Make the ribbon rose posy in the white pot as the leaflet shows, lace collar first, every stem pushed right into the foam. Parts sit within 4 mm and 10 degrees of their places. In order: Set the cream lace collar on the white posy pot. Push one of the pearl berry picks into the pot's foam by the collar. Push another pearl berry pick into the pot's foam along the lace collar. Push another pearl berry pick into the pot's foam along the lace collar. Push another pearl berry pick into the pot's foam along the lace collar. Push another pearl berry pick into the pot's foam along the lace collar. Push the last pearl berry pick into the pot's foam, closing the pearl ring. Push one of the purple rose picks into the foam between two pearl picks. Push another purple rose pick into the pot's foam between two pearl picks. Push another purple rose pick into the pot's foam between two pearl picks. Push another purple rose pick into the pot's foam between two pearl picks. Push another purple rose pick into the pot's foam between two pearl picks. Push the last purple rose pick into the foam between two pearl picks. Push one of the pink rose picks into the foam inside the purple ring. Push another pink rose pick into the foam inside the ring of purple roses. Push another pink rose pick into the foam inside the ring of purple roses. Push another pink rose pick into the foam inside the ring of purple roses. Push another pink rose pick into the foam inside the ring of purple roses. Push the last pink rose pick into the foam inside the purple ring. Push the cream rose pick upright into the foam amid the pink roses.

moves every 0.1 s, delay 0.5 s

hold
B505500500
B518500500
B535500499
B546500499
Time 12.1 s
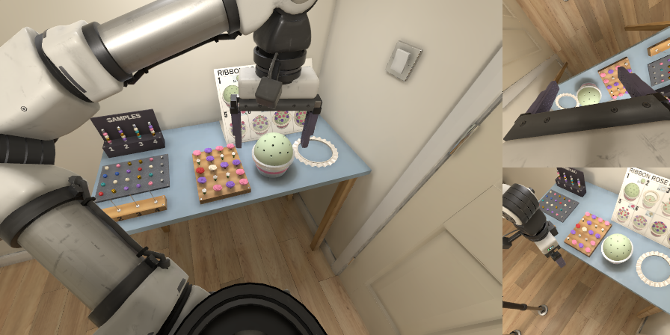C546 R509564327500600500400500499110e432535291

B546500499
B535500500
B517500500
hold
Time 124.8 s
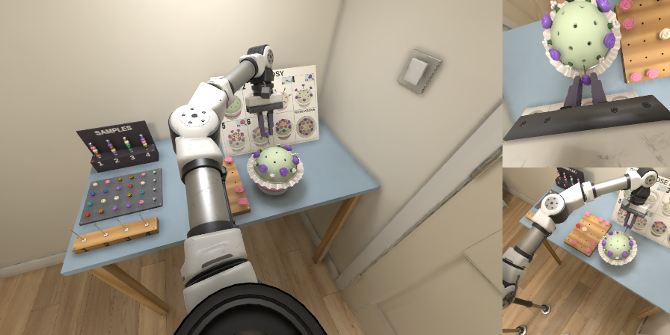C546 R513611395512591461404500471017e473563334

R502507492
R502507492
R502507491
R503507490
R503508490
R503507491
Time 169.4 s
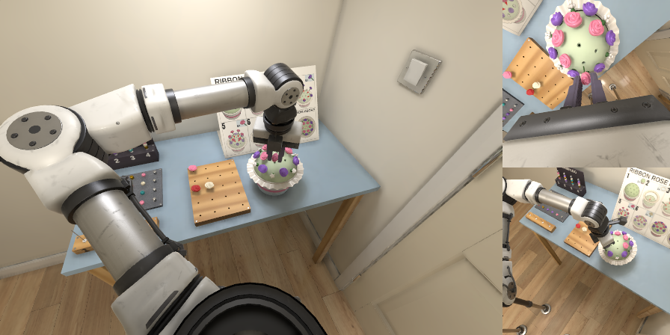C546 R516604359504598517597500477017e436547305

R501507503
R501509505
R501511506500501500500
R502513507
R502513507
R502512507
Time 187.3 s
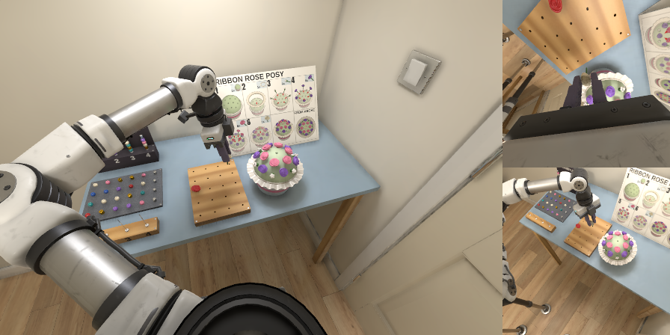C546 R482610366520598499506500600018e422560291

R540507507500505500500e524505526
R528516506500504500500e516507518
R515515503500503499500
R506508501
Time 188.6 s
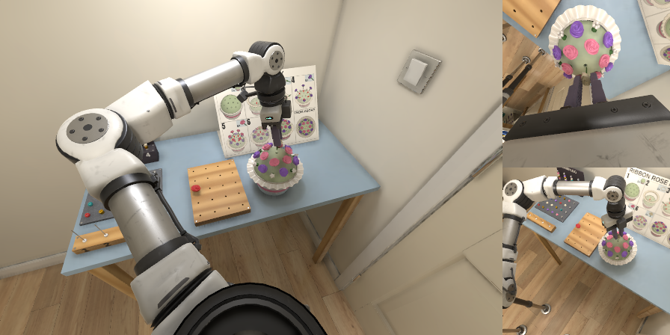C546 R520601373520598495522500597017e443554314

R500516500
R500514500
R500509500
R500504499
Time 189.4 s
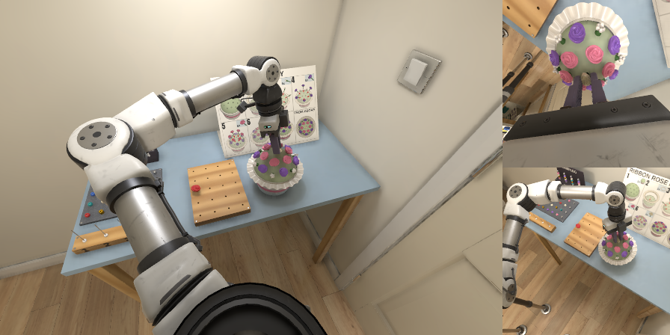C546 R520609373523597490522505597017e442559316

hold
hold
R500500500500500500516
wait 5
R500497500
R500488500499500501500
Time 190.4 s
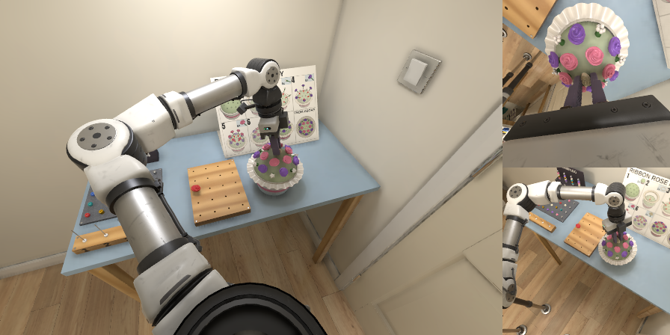C546 R520610373523597490522504597017e442560316

R500477499499500501527
R500467500
R500460500
R500456500
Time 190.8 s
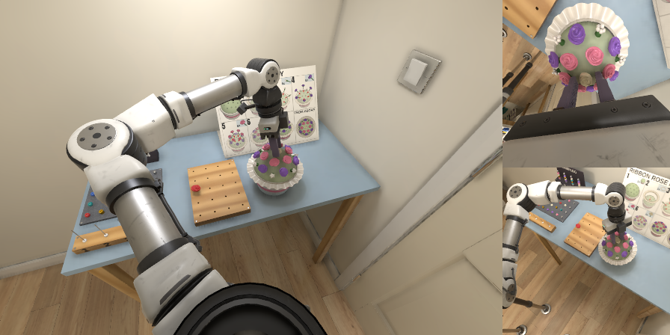C546 R520610373523597490522504597033e442560316

R500457500
R500464500
R500474500
R501486500
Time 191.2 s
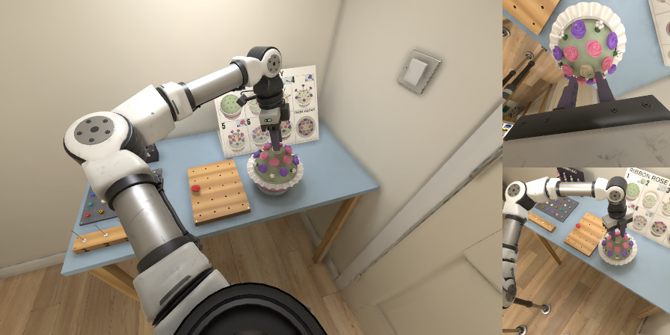C546 R520602372522597489522506597033e443555316

R500494500
hold
hold
hold
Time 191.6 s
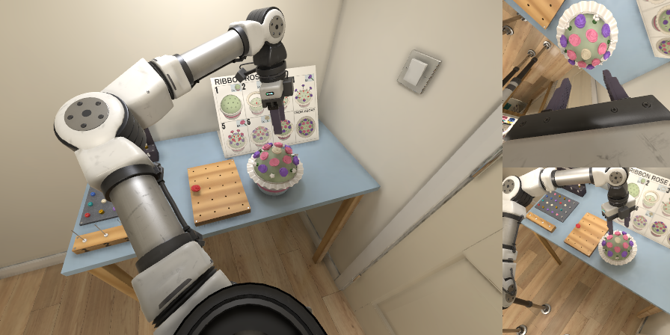C546 R520585373522597490522505597060e446547315

hold
hold
hold
hold
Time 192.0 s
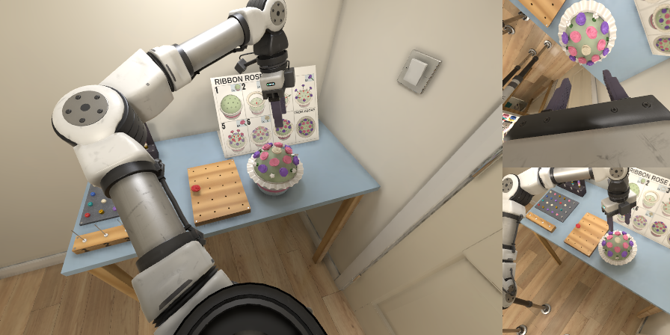C546 R520581372522597489522505597060e447545315

hold
hold
hold
hold
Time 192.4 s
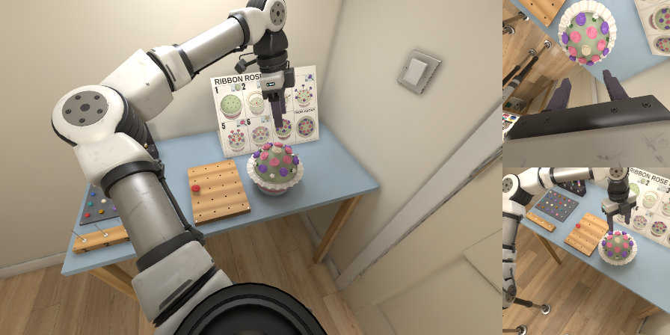C546 R520581372522597489522505597060e447545315

hold
hold
hold
hold
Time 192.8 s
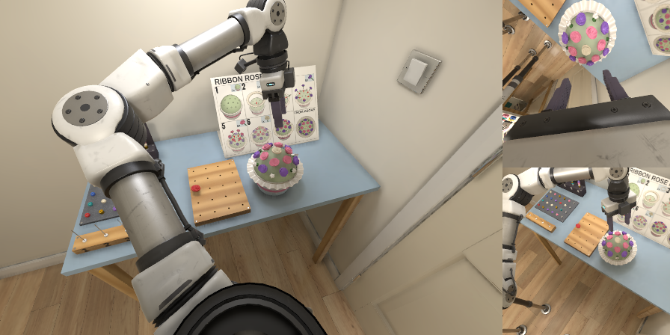C546 R520581372522597489522506597060e447545315

done
